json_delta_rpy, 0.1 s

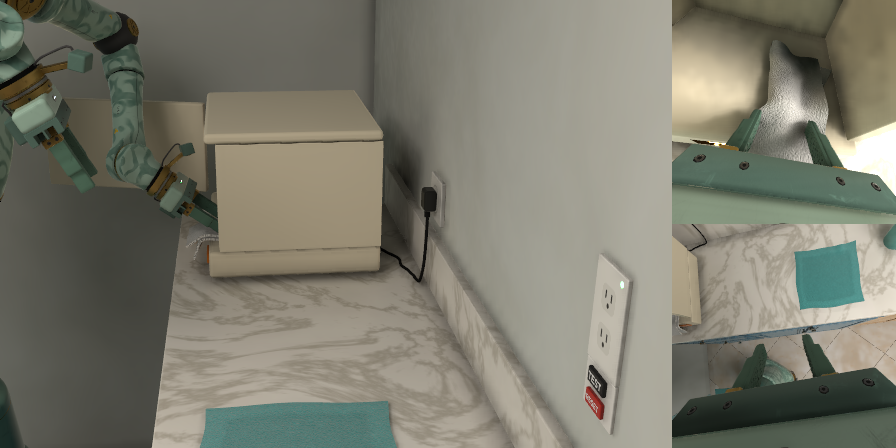R 466 -31 1204, 35 31 -88, 66 -75 0, 50. L 283 492 944, 68 45 -59, 55 -84 -1, 62. Camera 1313 -839 1549, -47 82 -34, 87 50 1

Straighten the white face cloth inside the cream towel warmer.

{}
